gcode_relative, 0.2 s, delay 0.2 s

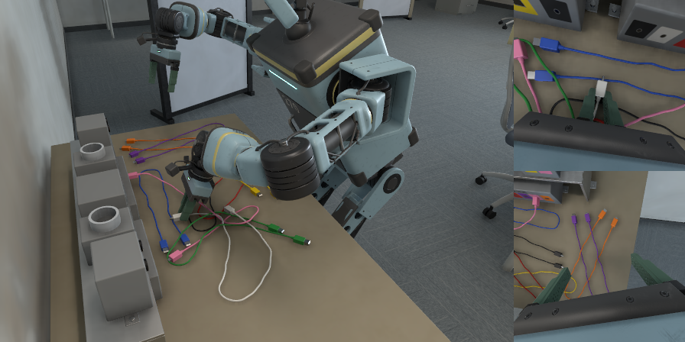R 447 -359 208, 28 10 -96, 34 -94 0, 110. L 517 114 15, 43 -4 -90, -6 -100 1, 16. Base. Camera 677 968 680, -34 -78 -53, -91 40 0

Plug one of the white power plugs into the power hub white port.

T2 G91 G1 X5.7 Y-14.1 Z23.6 A0.0 B0.0 C0.5 S7.7
